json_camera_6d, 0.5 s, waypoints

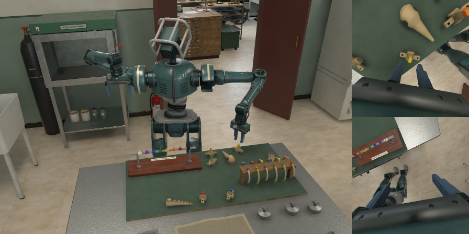R -319 -127 1611, 3 87 49, -100 2 4, 110. L 385 137 1731, 3 87 50, -70 -33 63, 34. Base. Camera 1079, -3 -87 -49
{"right": {"position": [-0.319, -0.127, 1.611], "rotation": [-0.024, 0.488, -0.872, -0.999, 0.019, 0.038], "gripper": 0.110}, "left": {"position": [0.385, 0.137, 1.731], "rotation": [-0.709, 0.369, -0.601, -0.704, -0.333, 0.627], "gripper": 0.034}, "base": [0.000, 0.000, 0.000]}

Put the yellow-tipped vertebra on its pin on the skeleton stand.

{"right": {"position": [-0.319, -0.127, 1.611], "rotation": [-0.024, 0.488, -0.872, -0.999, 0.019, 0.038], "gripper": 0.110}, "left": {"position": [0.386, 0.145, 1.735], "rotation": [-0.708, 0.367, -0.603, -0.705, -0.330, 0.628], "gripper": 0.028}, "base": [0.000, 0.000, 0.000]}
